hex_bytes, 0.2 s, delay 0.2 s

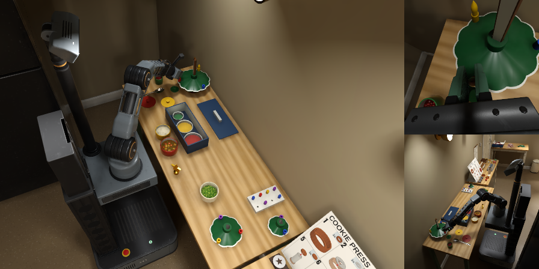R -57 1274 1432, 49 67 56, 75 -1 -66, 13. Base. Camera 1397, 5 79 61, 100 -6 0

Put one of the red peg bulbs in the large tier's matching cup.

7D77F7826800800800E8C800800800
